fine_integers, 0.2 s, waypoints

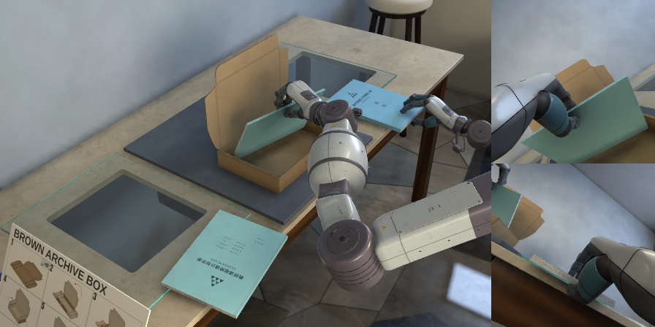R 689 -385 18, 90 1 -43, 43 1 90, 15, tips 20 36 152, 28 70 154, 5 73 155. L 870 87 207, 68 -16 -71, -69 17 -70, 1, tips 21 -43 152, 29 -64 154, 6 -64 154. Base. Camera -13 1313 1102, 53 -61 -59, -78 -63 -4
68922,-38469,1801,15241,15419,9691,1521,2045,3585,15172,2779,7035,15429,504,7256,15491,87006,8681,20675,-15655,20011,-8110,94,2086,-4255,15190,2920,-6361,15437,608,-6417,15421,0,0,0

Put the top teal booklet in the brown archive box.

68949,-38584,1452,15544,15673,9518,0,2183,5862,14493,2924,5082,14637,672,5684,14717,89329,7324,20289,-16964,18521,-7509,0,2452,-6797,14241,2867,-4283,14432,694,-5367,14835,90,20,1
